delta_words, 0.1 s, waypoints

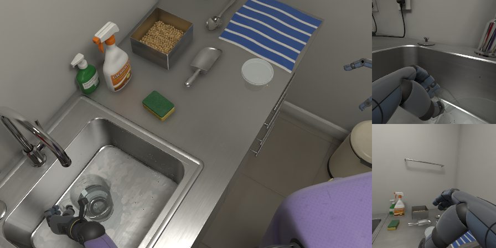R 425 758 534, -75 66 6, -29 -41 86, 83, tips 17 -11 104, 26 92 107, 7 92 107. L -385 1153 341, -18 73 66, 97 0 26, 18, tips 17 -23 106, 26 -56 107, 7 -56 107. Camera 1998, 0 87 49, 100 0 0

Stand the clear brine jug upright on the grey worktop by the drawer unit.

R right 0 tipaway 0 L right 0 close 9t500496500i500506500m500506500
